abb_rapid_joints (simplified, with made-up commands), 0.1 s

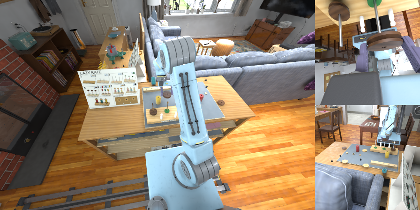R joints -12 38 -10 94 -22 98 -30, 501 47 198, -53 1 -85, -3 -100 0, 57. Torso joints 534. Base. Head -10 52. Camera 14 172 715, 61 -11 -79, -18 -98 0
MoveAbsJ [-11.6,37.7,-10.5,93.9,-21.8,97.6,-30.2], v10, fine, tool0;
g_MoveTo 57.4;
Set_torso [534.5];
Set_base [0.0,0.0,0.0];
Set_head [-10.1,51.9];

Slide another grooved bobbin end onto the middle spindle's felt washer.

MoveAbsJ [-11.7,37.3,-10.5,94.6,-21.6,97.1,-30.0], v30, fine, tool0;
g_MoveTo 47.7;
